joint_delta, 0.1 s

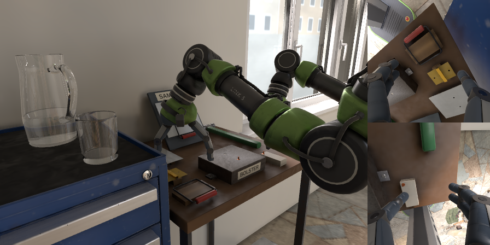R joints 7 -12 128 29 -107 114, 372 -235 67, -7 -19 -98, -34 -92 21, 80, tips 0 -49 145, 12 47 147, -12 47 147. L joints -22 13 104 -27 -92 -136, 537 83 91, -8 -4 -100, 87 49 -9, 118, tips 0 68 146, 12 -67 147, -12 -67 147. Torso joints 638. Base. Camera 206 616 360, 50 -82 -28, -85 -52 -2

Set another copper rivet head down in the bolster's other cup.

R500502497517508504491t500509500i500492500m500491500 L500500500500500500501t500500500i500500500m500500500
